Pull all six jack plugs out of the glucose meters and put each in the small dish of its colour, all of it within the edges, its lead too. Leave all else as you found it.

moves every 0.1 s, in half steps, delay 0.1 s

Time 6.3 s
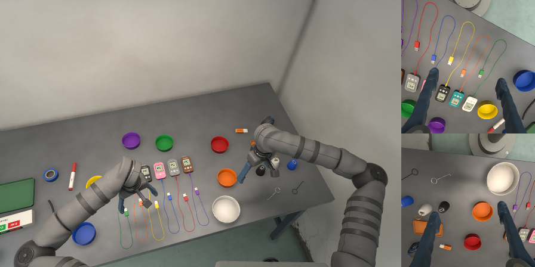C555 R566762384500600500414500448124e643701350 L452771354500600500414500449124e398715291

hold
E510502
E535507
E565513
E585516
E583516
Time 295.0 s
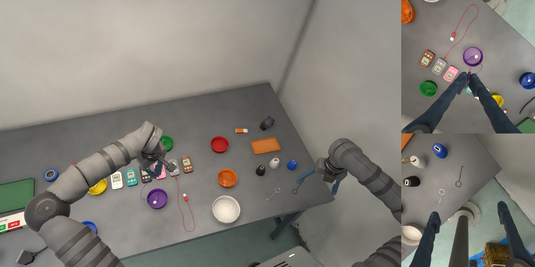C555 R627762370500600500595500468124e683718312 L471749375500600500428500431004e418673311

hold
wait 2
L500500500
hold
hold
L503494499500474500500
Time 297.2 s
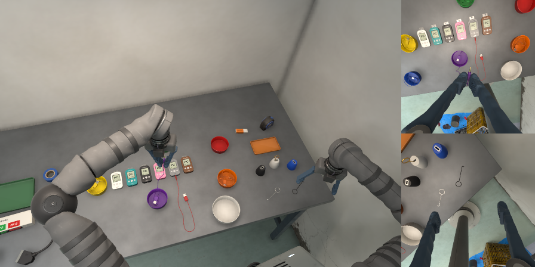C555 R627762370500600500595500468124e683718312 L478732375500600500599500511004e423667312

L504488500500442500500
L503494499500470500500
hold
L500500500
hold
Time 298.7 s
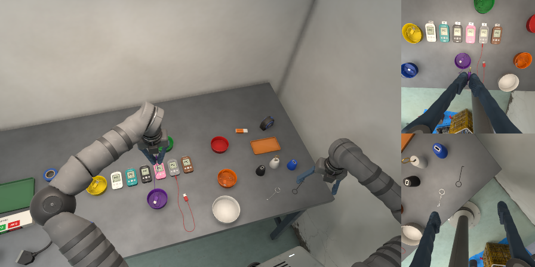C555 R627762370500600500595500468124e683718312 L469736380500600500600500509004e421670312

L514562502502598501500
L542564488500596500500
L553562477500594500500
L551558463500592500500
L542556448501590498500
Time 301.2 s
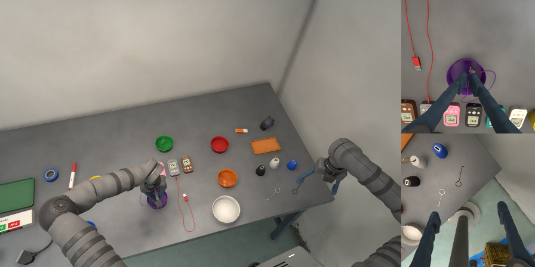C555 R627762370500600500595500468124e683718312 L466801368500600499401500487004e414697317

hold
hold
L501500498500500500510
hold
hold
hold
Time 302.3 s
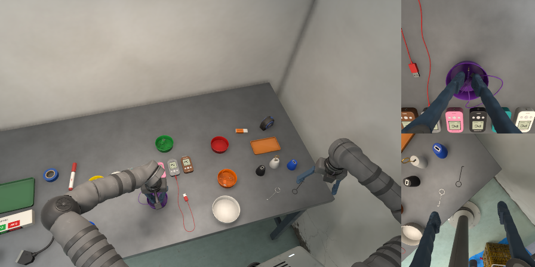C555 R627762370500600500595500468124e683718312 L466802368500600500401500489016e414698317

L500472500
L500462500
L500456500
L501456498497496497540
L503464499488476486540
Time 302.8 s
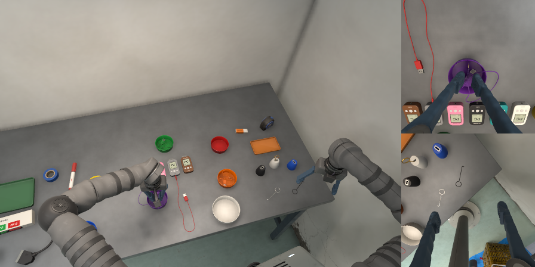C555 R627762370500600500595500468124e683718312 L466796368500600500401500489016e413694315

L503472497476452475540
L508478497463432465540
L509480495454422461540
L511478496448420465540
L511478496444422467540
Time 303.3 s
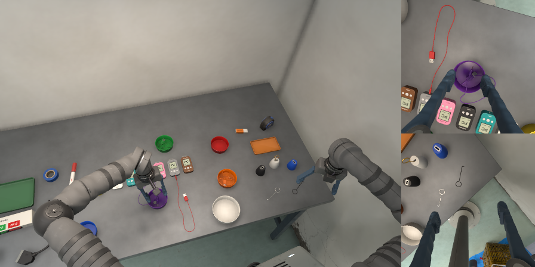C555 R627762370500600500595500468124e683718312 L468789367524596483414512450056e410699312

L508478497446434475540
L506482496452448480540
L505488498469468487539
hold
hold
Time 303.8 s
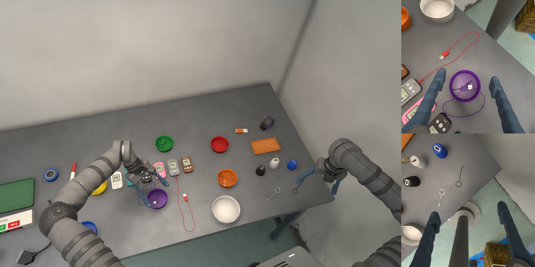C555 R627762370500600500595500468124e683718312 L469786367548582468443501418096e411704314

hold
hold
hold
hold
L493502512495480517472e507482505
L485502526490458535500
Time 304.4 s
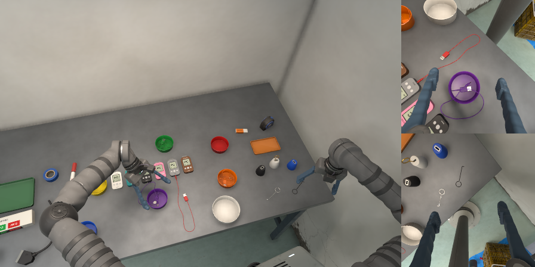C555 R627762370500600500595500468124e683718312 L469786367549581467445500417124e411704314

L476502540486432553500
L471504548487416560500
L469504552493406562500
L468504554498400560500
L468500554504398556500
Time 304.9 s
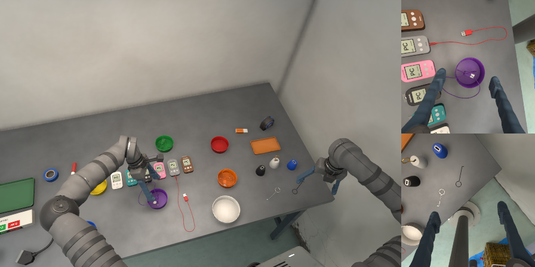C555 R627762370500600500595500468124e683718312 L464787376529594481499480402096e414697316

L466500553508398551500
L471500547512408544500
L477500538514424534500e514490513
L485500524510450522500
L493500512
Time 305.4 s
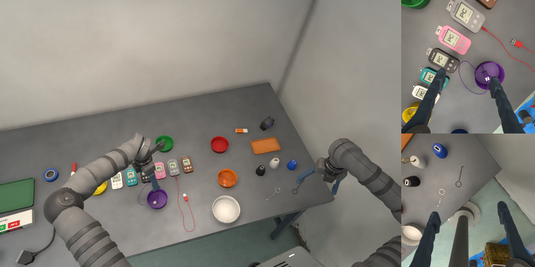C555 R627762370500600500595500468124e683718312 L457787386501600499567498426096e418691319

L498500504503492503500
hold
L500500500
hold
L503506499500488500460
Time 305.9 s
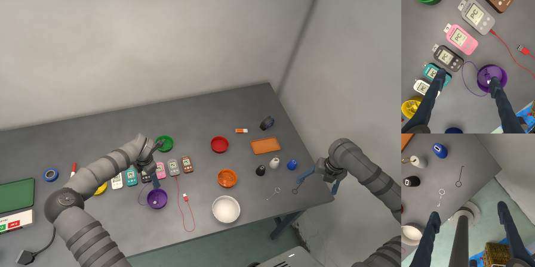C555 R627762370500600500595500468124e683718312 L457787386500600500569500428096e418691319

L507516499500468500460
L515528496500442500460
L519540495500418500500
L522552494500406500460
L524564495500404500461
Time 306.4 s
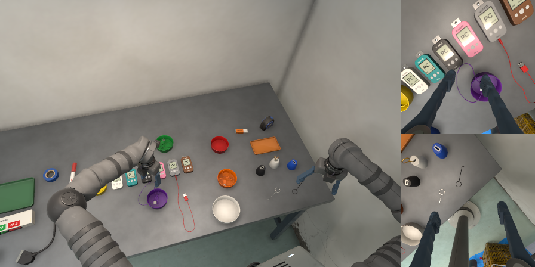C555 R627762370500600500595500468124e683718312 L460793386500600500593500463056e419695321

L519568495500422500500
L512564497500452500500
L503546497500480500473
L500526500
hold
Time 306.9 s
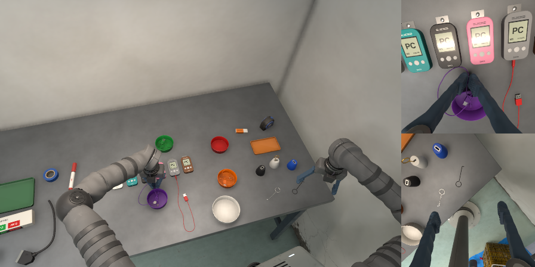C555 R627762370500600500595500468124e683718312 L462804385500600499600500498000e420703323

hold
L500490500
L500470500
L497446497
L491426490
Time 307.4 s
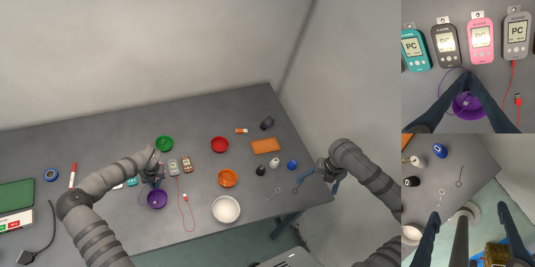C555 R627762370500600500595500468124e683718312 L462801385500600500600500497000e420701323

L483420478
L472420464500500500500
L481440453e465460455
L508468447e477472468
L539500445
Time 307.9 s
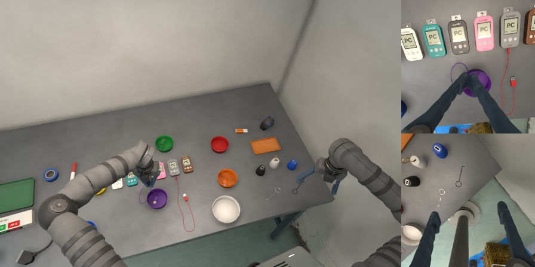C555 R627762370500600500595500468124e683718312 L459787379500600501600500497000e414693316

L561526450
L557550459
L540570472
L521578481
L509576489
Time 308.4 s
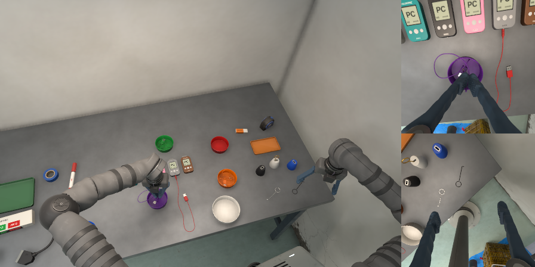C555 R627762370500600500595500468124e683718312 L469795370500600500600500497000e414694316

L505556493501500498516
L502532496
hold
hold
hold
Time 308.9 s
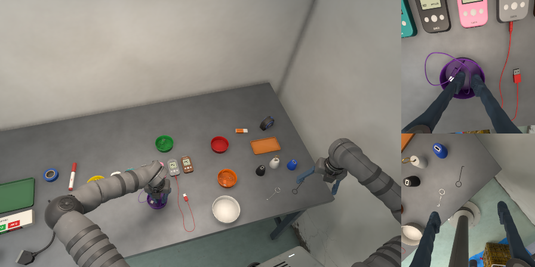C555 R627762370500600500595500468124e683718312 L470804369500600500600500497016e415700318

hold
L500494500
L500486500
L500474500
L500462500
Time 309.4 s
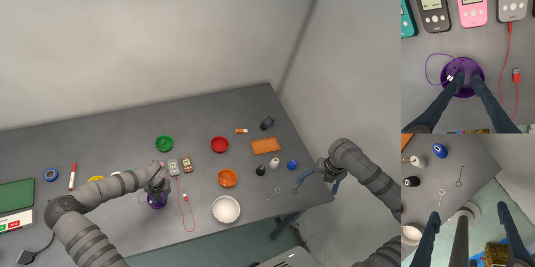C555 R627762370500600500595500468124e683718312 L469802369500600500600500497016e415700317

L500452500
L500448500
L494442489512500503540
L486438468534500508540
L485446459541500507540e447468421
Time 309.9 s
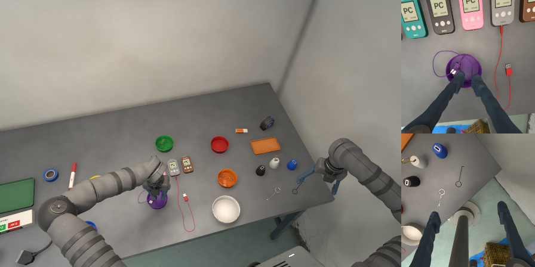C555 R627762370500600500595500468124e683718312 L468791367499600507600502497016e411694312

L492464468532500503540
L498486488514500502540
L499496497504500502540
L500500500500500500540
L500500500498500499540
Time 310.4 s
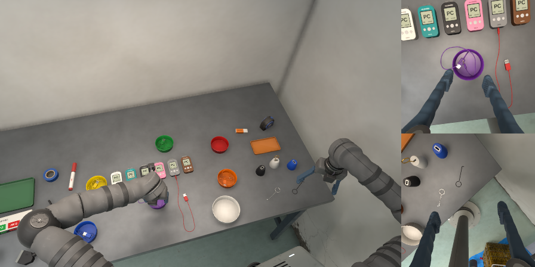C555 R627762370500600500595500468124e683718312 L467786363497598521600504498077e406691305

L500500500498500499533
hold
hold
hold
L484506502495478496472
L466514503491452490500
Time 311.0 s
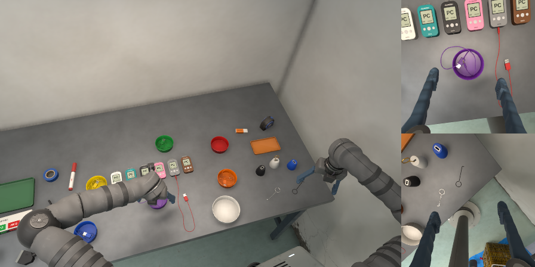C555 R627762370500600500595500468124e683718312 L467786363497598520600503498124e406691304

L448520504487426486500
L439524506485412485500
L434524507481404488500
L432524506481402490500e492520492
L439522505483414493500
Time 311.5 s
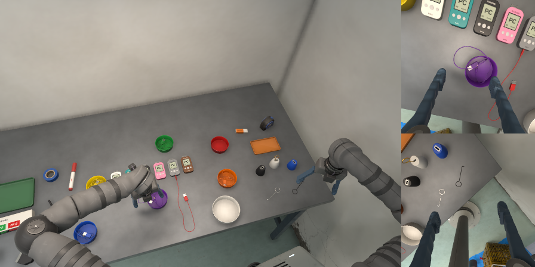C555 R627762370500600500595500468124e683718312 L456791364499600508585497553096e403697301

L451518503486430496500
L471512503492456499500
hold
hold
hold
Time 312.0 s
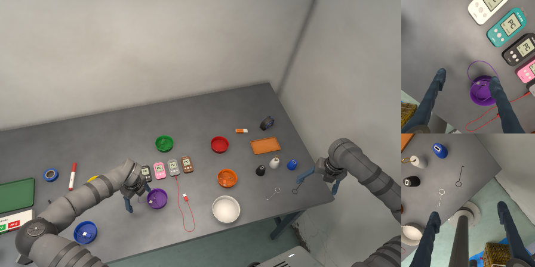C555 R627762370500600500595500468124e683718312 L448794365500600500558500582096e403699301

L499500502500500500500
hold
hold
L500514500500504500460
L500524500500506500460
L498524499500506500460
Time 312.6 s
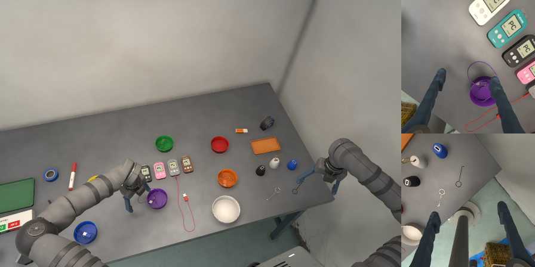C555 R627762370500600500595500468124e683718312 L448794365500600500558500582096e403699301

L498518499
L498528499500506500460
L497546501500508500461
L497552501500510500500
L497550497500508500460
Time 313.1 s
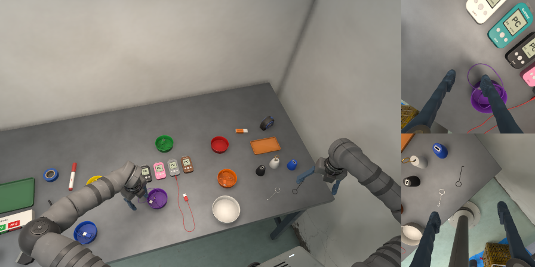C555 R627762370500600500595500468124e683718312 L448801365500600500562500578044e403703303

L497528501500506500468
L500512500
hold
L500498500
L500482500
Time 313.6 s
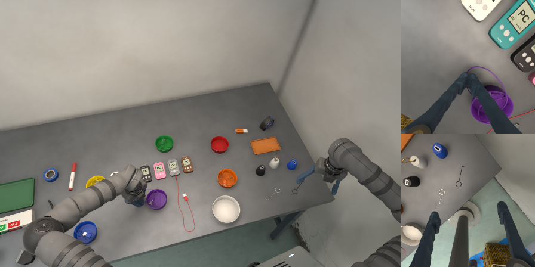C555 R627762370500600500595500468124e683718312 L447806365500600500565500576000e404705304

L500462500
L504438506
L508426512e503460499
L518422525
L532432533
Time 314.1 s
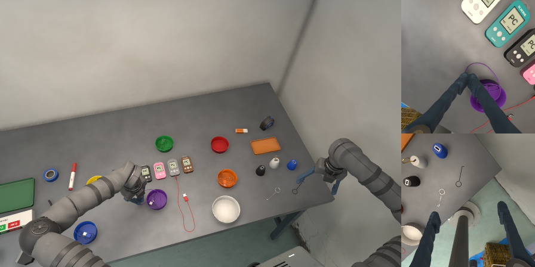C555 R627762370500600500595500468124e683718312 L448797366500600500565500576000e403701302

L551460524
L569490508
L581514489
L581528483
L567546485
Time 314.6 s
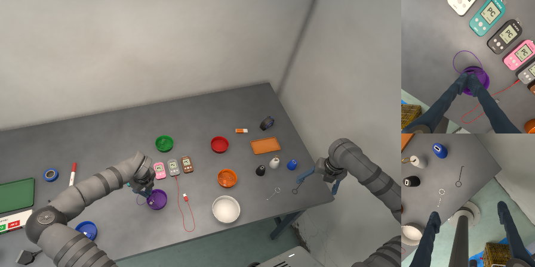C555 R627762370500600500595500468124e683718312 L460791369500600500565500576000e409697311

L550562491
L533568494
L520560498500500500516
L511538500
hold
